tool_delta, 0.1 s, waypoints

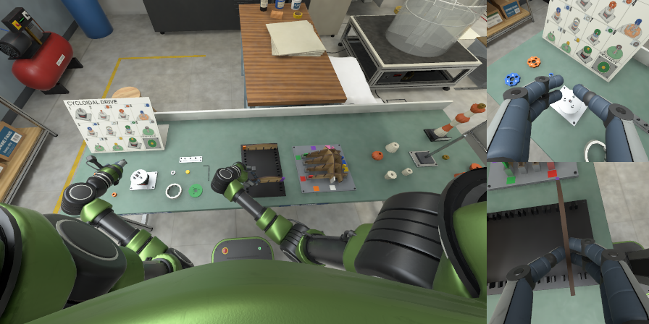R 61 816 335, 63 77 3, 2 2 -100, 0, tips 0 -9 144, 12 7 146, -12 8 146. L -530 665 330, -47 64 60, 78 0 62, 13, tips 0 15 145, 12 -14 146, -12 -14 146. Base. Camera 921, 0 88 47, 100 0 0

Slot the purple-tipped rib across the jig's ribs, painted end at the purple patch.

R542408494528494509500t500521489i500483491m500483492 L500501500500499499501t500500500i500500500m500500500 B500500500
